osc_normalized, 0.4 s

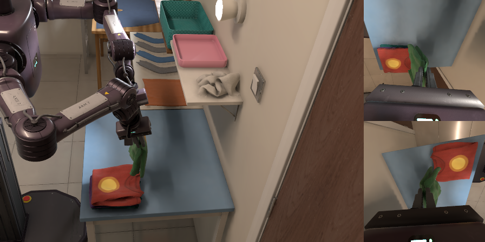R 491 -232 277, 27 21 -94, -96 7 -26, 7. L 492 -112 276, 26 -22 -94, 97 5 26, 8. Base. Camera 406 -1225 1203, 17 76 -63, 99 -15 9

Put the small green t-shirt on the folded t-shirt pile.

[0.069, -0.236, -0.039, 0.007, -0.086, -0.019, 0.89, 0.069, -0.235, -0.037, 0.000, -0.082, 0.011, 0.89, 0.000, 0.000, 0.000]
